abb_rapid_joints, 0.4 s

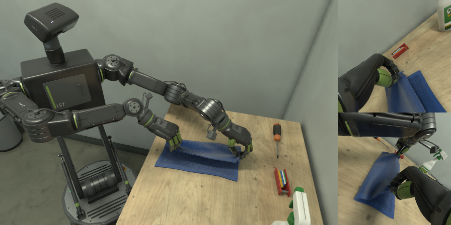R joints 95 -16 -92 68 -120 52 -126, 473 298 986, 10 18 -98, 70 68 20, 0, tips 16 42 123, 22 58 126, 4 56 125, -12 51 122, -28 53 109. L joints 64 43 -36 68 22 -84 48, 641 490 977, 11 10 -99, -70 -70 -14, 0, tips 16 -41 123, 23 -57 125, 6 -56 124, -10 -43 56, -22 -42 51. Torso joints 380. Camera 1014 -15 1655, -68 37 -63, 49 87 -1
T_ROB_R: MoveAbsJ [94.6,-16.1,-91.9,68.4,-119.6,51.5,-126.2], vmax, fine, tool0;
T_ROB_R: g_MoveTo 0.0;
T_ROB_R: Set_thumb [16.5,42.2,122.5];
T_ROB_R: Set_index [21.7,57.8,125.9];
T_ROB_R: Set_middle [3.6,55.8,124.7];
T_ROB_R: Set_ring [-12.4,50.5,121.8];
T_ROB_R: Set_little [-27.9,53.2,109.0];
T_ROB_L: MoveAbsJ [64.4,43.4,-35.6,68.1,21.7,-83.8,48.2], vmax, fine, tool0;
T_ROB_L: g_MoveTo 0.3;
T_ROB_L: Set_thumb [16.3,-41.1,122.5];
T_ROB_L: Set_index [23.3,-56.8,124.7];
T_ROB_L: Set_middle [5.9,-55.8,123.8];
T_ROB_L: Set_ring [-9.9,-43.0,55.9];
T_ROB_L: Set_little [-21.7,-41.6,51.0];
Set_torso [380.2];

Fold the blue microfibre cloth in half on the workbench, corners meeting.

T_ROB_R: MoveAbsJ [92.1,-15.6,-92.8,59.9,-109.6,51.8,-142.5], vmax, fine, tool0;
T_ROB_R: Set_thumb [17.3,55.3,117.3];
T_ROB_R: Set_index [20.5,46.3,121.8];
T_ROB_R: Set_middle [4.0,51.7,122.9];
T_ROB_R: Set_little [-27.8,53.2,109.0];
T_ROB_L: MoveAbsJ [67.4,35.3,-37.8,54.8,18.6,-80.7,48.9], vmax, fine, tool0;
T_ROB_L: Set_thumb [17.0,-53.7,117.5];
T_ROB_L: Set_index [22.0,-49.2,121.8];
T_ROB_L: Set_middle [5.4,-50.8,121.6];
T_ROB_L: Set_ring [-10.0,-43.3,55.7];
T_ROB_L: Set_little [-21.0,-40.8,51.8];
